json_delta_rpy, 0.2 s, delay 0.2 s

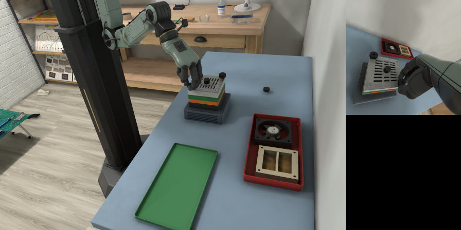R 470 -109 151, -1 0 -100, 90 -43 -1, 15, tips 17 39 148, 31 74 149, 8 73 150, -13 50 69. Camera 876 -818 623, -46 66 -60, 86 50 -12

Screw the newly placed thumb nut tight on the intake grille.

{"arm": {"position": {"x": -0.7, "y": 0.1, "z": -0.3}, "rotation": {"roll": -0.3, "pitch": -0.2, "yaw": -11.5}, "grip": 0.02, "thumb": {"thumb_x": 0.2, "thumb_y": -1.7, "thumb_z": 0.3}, "middle": {"middle_x": 0.0, "middle_y": 1.3, "middle_z": 0.4}}}
